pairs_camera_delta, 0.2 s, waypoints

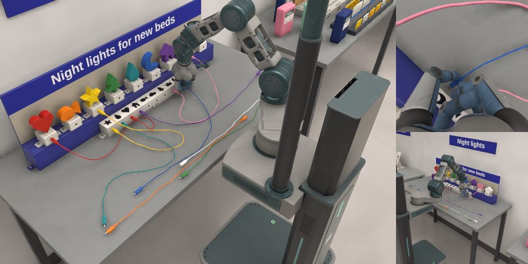R -60 -194 1739, -2 59 81, -63 62 -47, 3, tips 0 -21 157, -16 0 128, 0 1 145, 22 0 96. Base. Camera 1056, 0 -74 -67

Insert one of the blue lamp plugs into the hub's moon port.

position x=-3 y=-2 z=+2 rotation rx=+0.1 ry=+0.0 rz=+0.0 grip=-3 thumb thumb_x=+0 thumb_y=+14 thumb_z=-6 index index_x=-1 index_y=+0 index_z=-1 middle middle_x=+0 middle_y=-12 middle_z=-8 ring ring_x=+1 ring_y=+0 ring_z=+2 | base forward=+0 left=+0 turn_left=+0.0
